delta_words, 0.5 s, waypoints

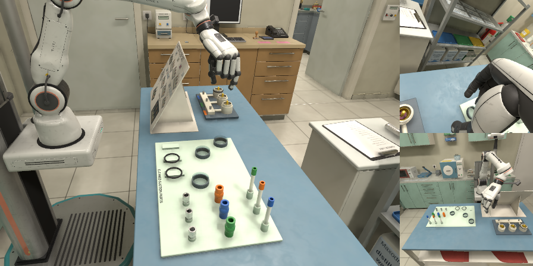R 99 349 958, 0 100 -1, 77 0 -64, 37, tips 22 26 176, 21 107 178, 9 61 105, -14 57 94, -30 55 84. Base. Camera 541, 2 52 86, 100 -4 0

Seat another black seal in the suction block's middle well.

R left 28 down 28 near 194 tipaway 0 close 1t500501500i500499500m500500500r500500500l500500500 B500500500
